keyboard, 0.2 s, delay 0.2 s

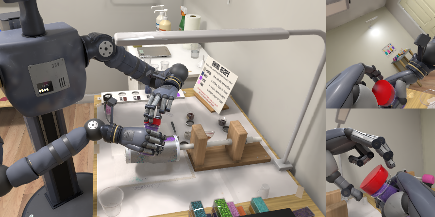R 15 594 696, 81 52 28, 56 -52 -65, 0, tips 17 46 118, 22 53 123, 4 47 120, -12 52 122, -27 61 109. L -16 529 717, -21 75 -62, 30 66 69, 67, tips 15 -4 124, 23 -86 125, 6 -87 125, -10 -40 66, -21 -39 59. Base. Camera 811, 2 56 83, 100 -3 0

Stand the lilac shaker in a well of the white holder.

L> x16 thumb 0 -2 0 index 0 3 0 middle 0 3 0
